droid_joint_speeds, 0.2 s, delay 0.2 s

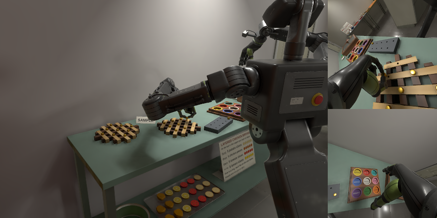R joints 117 36 -84 109 -98 93 -108, 463 -103 328, 1 0 -100, 100 0 1, 96, tips 15 -12 123, 21 106 124, 4 106 125, -13 107 122, -28 104 102. L joints 42 60 -41 98 105 -82 -69, 414 262 46, 1 -4 -100, 9 99 -4, 2, tips 18 -34 106, 20 -57 108, 6 -45 63, -10 -43 56, -22 -42 51. Torso joints 416. Base. Camera -663 638 484, 92 -21 -32, -22 -98 0

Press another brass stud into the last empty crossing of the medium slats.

[0.00, 0.00, 0.00, 0.00, 0.00, 0.00, 0.00, 0.00, 0.000, 0.000, 0.000, 0.000, 0.000, 0.000, 0.000, 0.000, 0.000, 0.000, 0.000, 0.000, 0.000, 0.000, 0.000, -0.04, -0.02, -0.01, -0.03, -0.02, 0.03, -0.04, 1.00, 0.000, 0.000, 0.000, 0.000, 0.000, 0.000, 0.000, 0.000, 0.000, 0.000, 0.000, 0.000, 0.000, 0.000, 0.000, 0.000, 0.000, 0.000, 0.00]
